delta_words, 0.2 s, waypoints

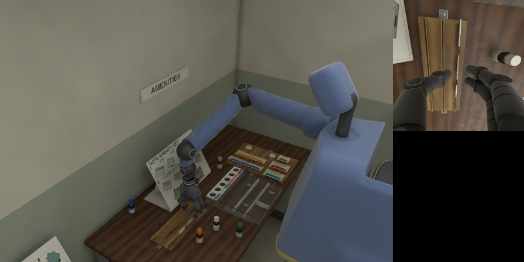R -26 1286 1350, 5 100 -4, 83 -6 -55, 30, tips 0 -27 177, 15 26 178, -15 25 178. Base. Camera 1365, 0 52 86, 100 0 0

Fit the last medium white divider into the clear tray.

R down 15 tipaway 0 close 8t500505500i500495500m500496500 B500500500
